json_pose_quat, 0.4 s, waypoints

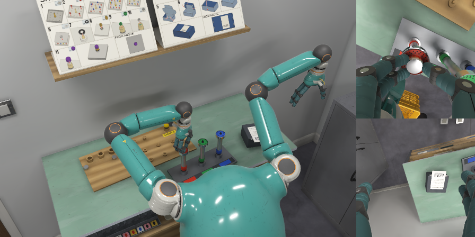R 341 -490 405, 0 0 -100, 0 100 0, 126, tips 0 -75 146, 12 74 147, -12 74 147. L 401 65 194, 2 -1 -100, 60 -80 2, 17, tips 0 17 145, 12 -18 146, -12 -15 146. Base. Camera -671 374 1376, 72 -19 -67, -26 -96 -1
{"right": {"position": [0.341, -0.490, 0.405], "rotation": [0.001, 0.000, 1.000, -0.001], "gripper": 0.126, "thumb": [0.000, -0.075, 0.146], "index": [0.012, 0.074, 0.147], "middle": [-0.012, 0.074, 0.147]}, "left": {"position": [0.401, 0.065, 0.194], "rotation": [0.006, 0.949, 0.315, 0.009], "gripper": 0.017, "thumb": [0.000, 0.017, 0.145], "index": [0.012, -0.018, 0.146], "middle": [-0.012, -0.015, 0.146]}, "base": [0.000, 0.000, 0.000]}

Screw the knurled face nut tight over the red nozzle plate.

{"left": {"position": [0.399, 0.064, 0.194], "rotation": [0.002, 0.995, -0.103, 0.012], "gripper": 0.002, "thumb": [0.000, 0.009, 0.143], "index": [0.012, -0.010, 0.144], "middle": [-0.012, -0.011, 0.145]}}
